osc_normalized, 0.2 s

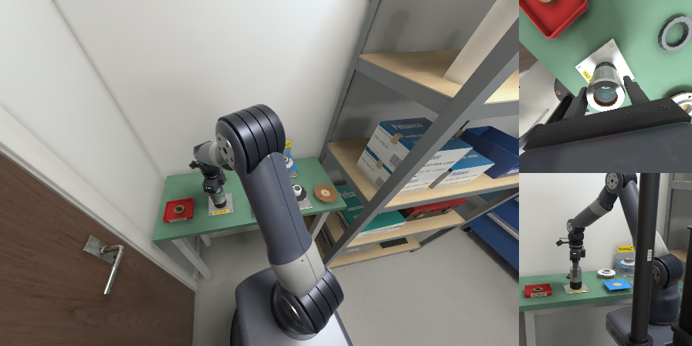R 504 181 89, 0 0 -100, 93 -37 0, 65. Base. Camera 18 132 692, 66 -19 -72, -28 -96 0

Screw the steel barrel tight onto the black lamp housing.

[0.003, 0.000, 0.001, -0.006, -0.006, 0.627, -0.18, 0.000, 0.000, 0.000]
